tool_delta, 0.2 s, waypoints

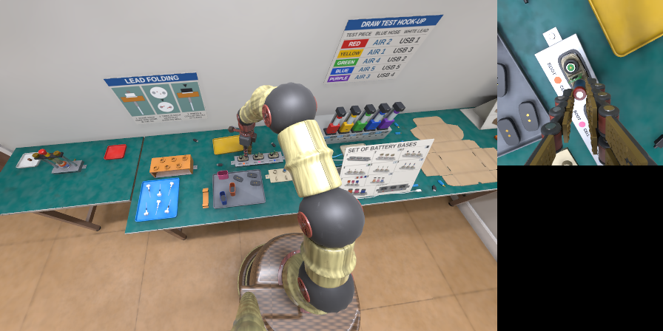R -8 850 583, 0 100 0, 28 0 96, 15. Base. Camera 930, 0 86 51, 100 0 0

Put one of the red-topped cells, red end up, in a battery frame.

R500500507500500500493 B500500500
